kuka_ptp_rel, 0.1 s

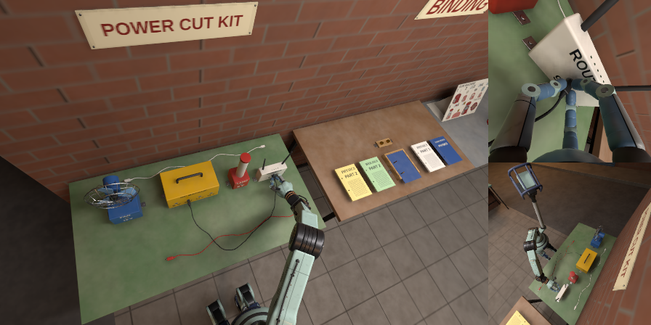R joints 47 49 91 -63 -46 101, 557 -431 61, 88 -8 -47, 13 -91 40, 11, tips 0 -14 146, 11 6 146, -11 9 146. Torso joints 240. Base. Camera 232 159 1256, 35 -35 -87, -45 -88 17

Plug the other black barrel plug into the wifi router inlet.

GRIP(17.2)
SET_thumb({thumb_x 0.0, thumb_y -2.4, thumb_z 0.3})
SET_index({index_x 2.0, index_y 1.0, index_z 0.0})
SET_middle({middle_x -2.1, middle_y 1.0, middle_z 0.4})
